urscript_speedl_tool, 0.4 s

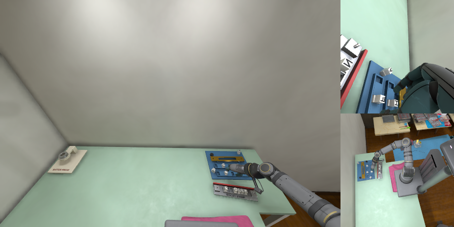R 360 690 373, 14 96 26, -84 -2 54, 21, tips 13 16 104, 13 63 106, 5 36 62. Base. Camera 1577, 0 58 81, 100 0 0

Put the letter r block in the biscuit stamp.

speedl(in_tool([-0.146, -0.007, 0.035, -0.05, -0.36, 0.62]), a=5)
rq_move(189)
set_thumb([0.000, 0.000, 0.000])
set_index([0.000, 0.000, 0.000])
set_middle([0.000, 0.000, 0.000])
set_base([0.000, 0.000, 0.000])
